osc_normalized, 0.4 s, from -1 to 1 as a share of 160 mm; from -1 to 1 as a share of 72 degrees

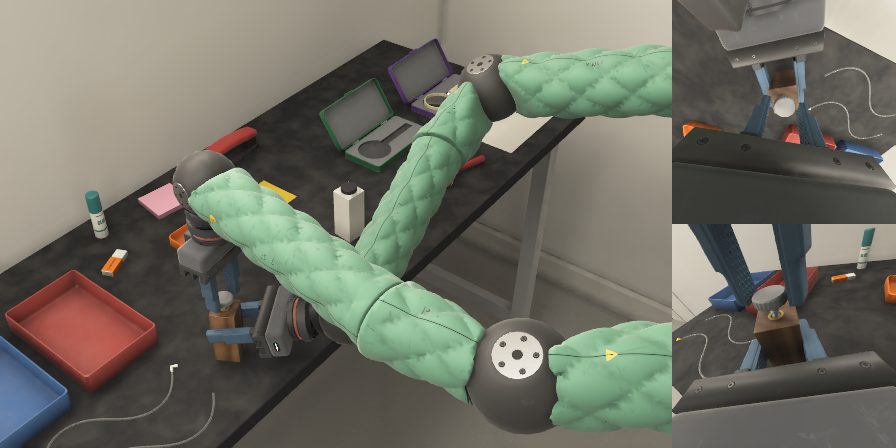R 940 -282 62, 95 -23 -21, -24 -97 0, 40. L 928 -280 127, 0 0 -100, 61 80 0, 37. Camera 823 632 986, -6 -77 -63, -99 10 -3

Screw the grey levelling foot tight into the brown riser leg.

[0.000, 0.000, 0.000, 0.000, 0.000, 0.000, 0.46, 0.005, 0.002, 0.001, -0.003, 0.003, 0.663, 0.33]
